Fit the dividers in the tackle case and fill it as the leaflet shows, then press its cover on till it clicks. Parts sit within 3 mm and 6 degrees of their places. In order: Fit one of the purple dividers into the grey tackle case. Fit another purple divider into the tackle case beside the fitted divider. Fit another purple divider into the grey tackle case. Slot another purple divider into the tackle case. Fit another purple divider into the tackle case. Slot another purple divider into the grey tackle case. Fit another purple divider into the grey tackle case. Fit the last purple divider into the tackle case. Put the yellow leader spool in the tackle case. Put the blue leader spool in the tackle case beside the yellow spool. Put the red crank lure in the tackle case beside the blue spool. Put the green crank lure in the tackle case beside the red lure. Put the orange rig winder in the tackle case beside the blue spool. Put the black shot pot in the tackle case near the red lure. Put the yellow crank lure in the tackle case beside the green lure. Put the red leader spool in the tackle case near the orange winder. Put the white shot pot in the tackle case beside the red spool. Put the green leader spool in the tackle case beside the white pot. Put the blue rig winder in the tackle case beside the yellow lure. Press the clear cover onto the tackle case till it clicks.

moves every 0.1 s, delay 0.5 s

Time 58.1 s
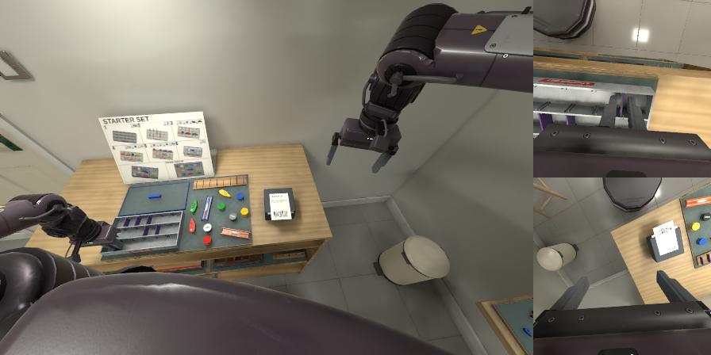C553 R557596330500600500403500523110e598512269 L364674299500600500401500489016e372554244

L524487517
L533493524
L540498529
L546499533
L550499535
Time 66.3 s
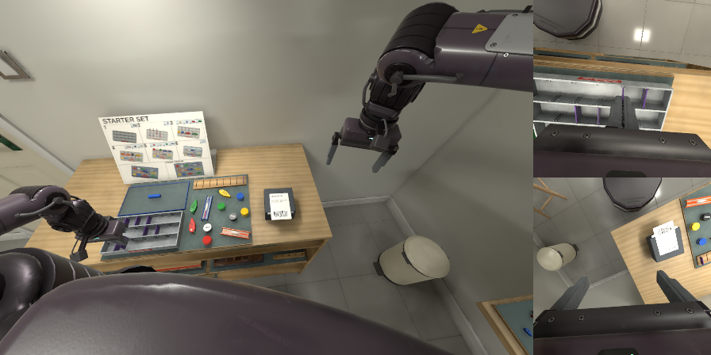C553 R557596331500600500403500523110e598512269 L375665300500600500401500488001e372553239

L500503500
L500505500
L500506499
hold
L501500499
hold
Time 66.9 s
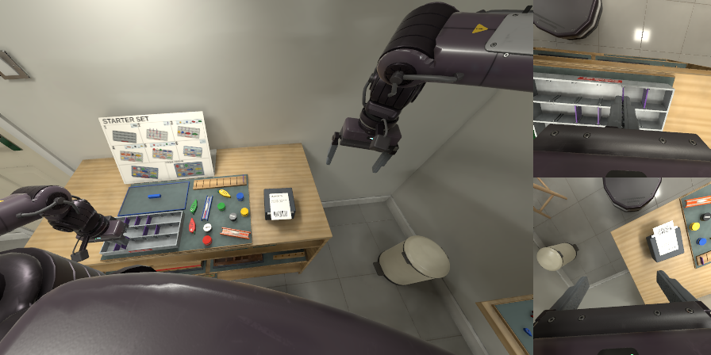C553 R557596331500600500403500523110e598512269 L375666300500600500401500489001e372553239

hold
L501504499
L500509499
L500511499e500504508
L501510499500500500515
L501505499
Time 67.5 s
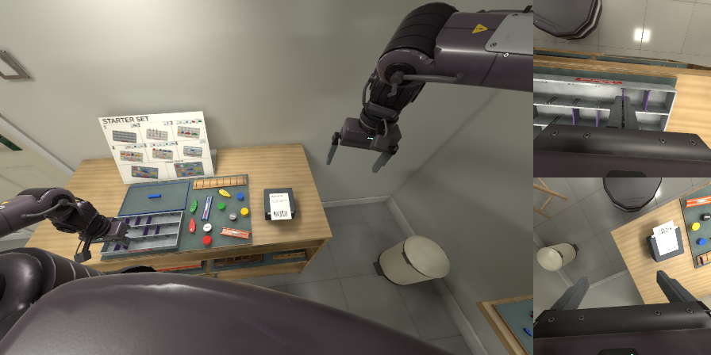C553 R557596330500600500403500523110e598512269 L375668300500600500401500488001e372554241

hold
hold
hold
hold
hold
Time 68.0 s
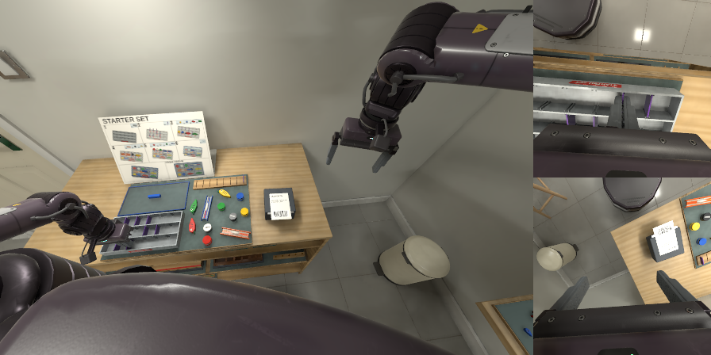C553 R557596330500600500403500523110e598512269 L375673300500600500401500489001e372555243

L501494498
L501488499
L504483501
L508481505
L516483510
L523487516
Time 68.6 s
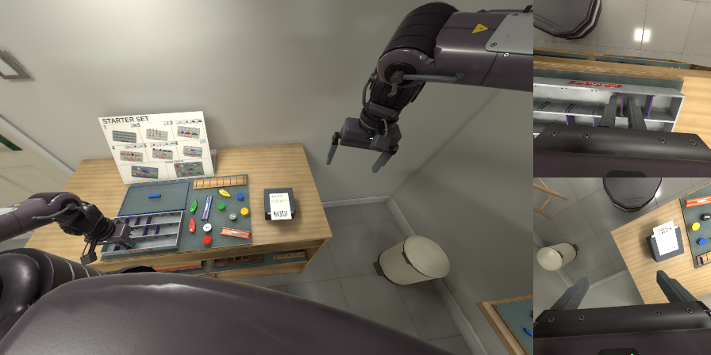C553 R557596330500600500403500523110e598512269 L375673300500600500401500488016e372555244

L531493523
L539498529
L545499533
L548499535
L549499536
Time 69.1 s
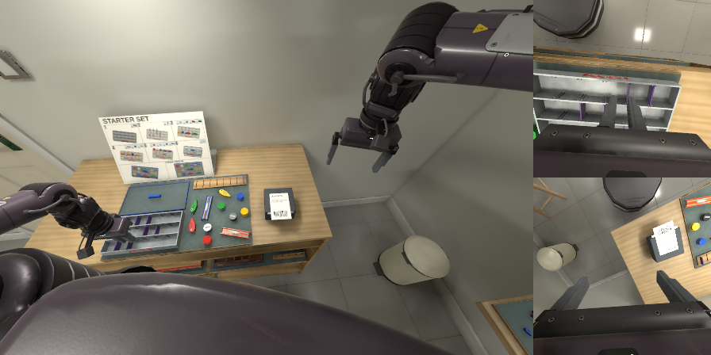C553 R557596331500600500403500523110e598512269 L378665303500600500401500488016e372554242

L550499536
L550498536e524498558
L550498536
L548498537
L549500535
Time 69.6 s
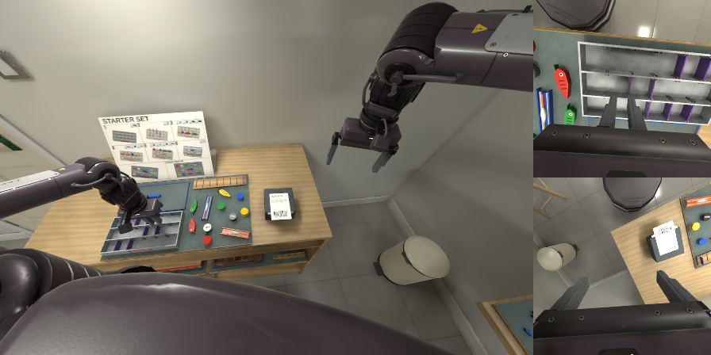C553 R557596330500600500403500523110e598512269 L400664320500600500401500488016e373555263

L550499536
L550499536e547503542
L549500535
L549499536
L546501533
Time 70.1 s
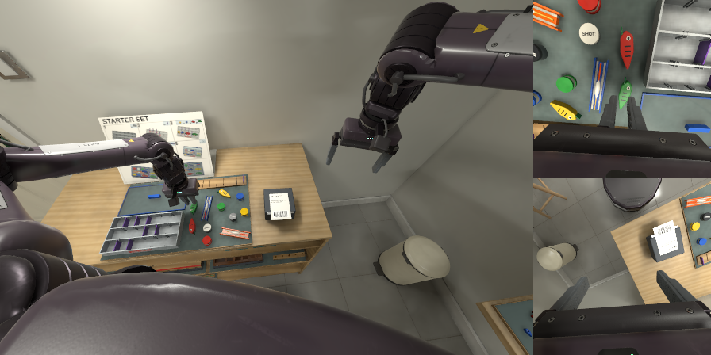C553 R557596330500600500403500523110e598512268 L427664341500600500401500488016e387555292

L542502530
L533503524
L526502518
L517501511
L510500506
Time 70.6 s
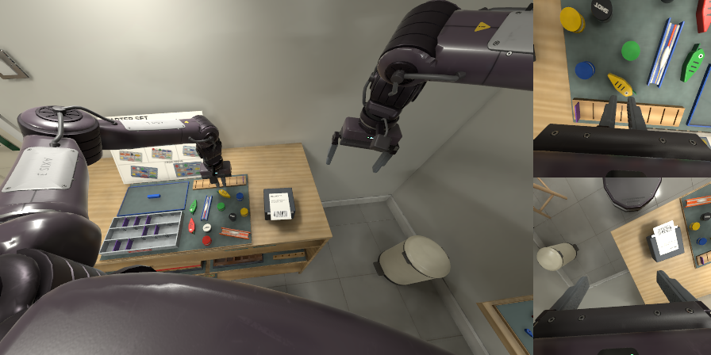C553 R557596330500600500403500523110e598512268 L454664362500600500401500488016e412557313

L504500503
hold
hold
hold
hold
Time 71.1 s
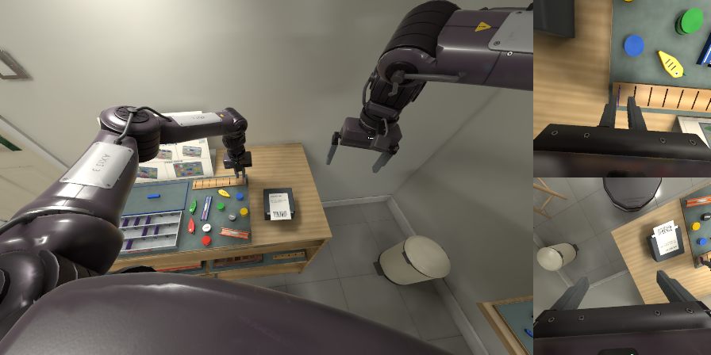C553 R557596330500600500403500523110e597512268 L471665374500600499401500488016e433562320

hold
L499499497
L498499497
hold
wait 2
L500504498
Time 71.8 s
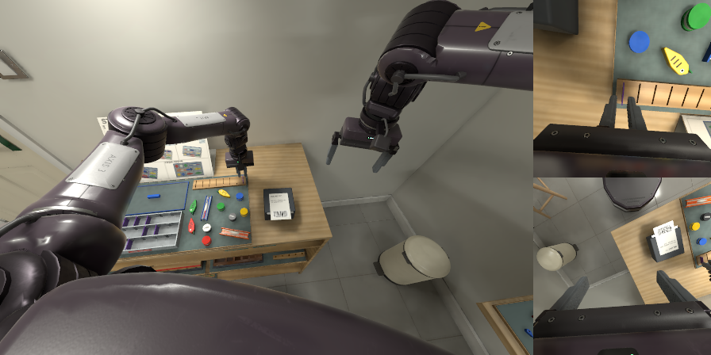C553 R557596330500600500403500523110e597512268 L472666376500600500401500488016e435562320

L501508498
L501510498
L500510498e511505500
L499510499
L500509498500500500484
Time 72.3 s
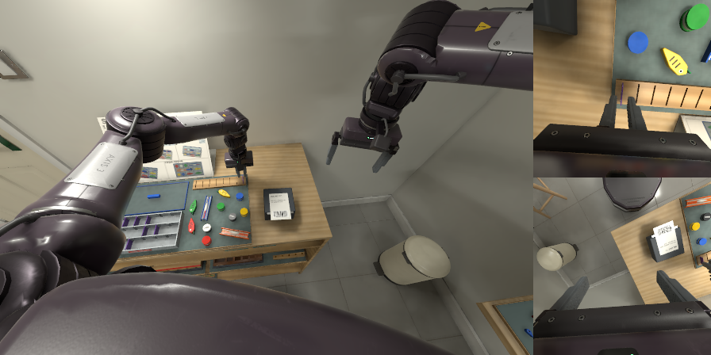C553 R557596330500600500403500523110e597512268 L472666376500600500401500488016e434562320

L500506498
hold
hold
hold
hold
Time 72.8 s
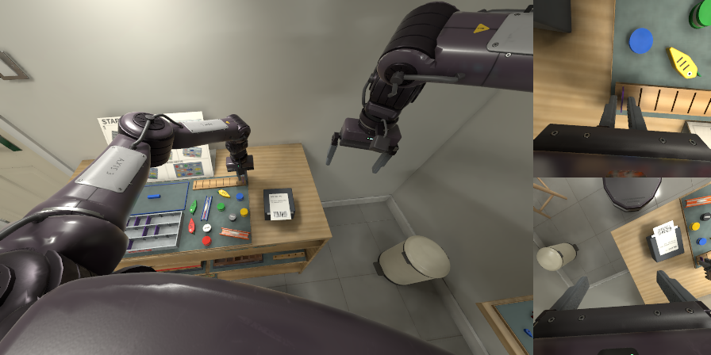C553 R557596330500600500403500523110e597512268 L472673376500600500401500488016e437565320

L500498498
L500493498
L499486498
L497479495
L493476491
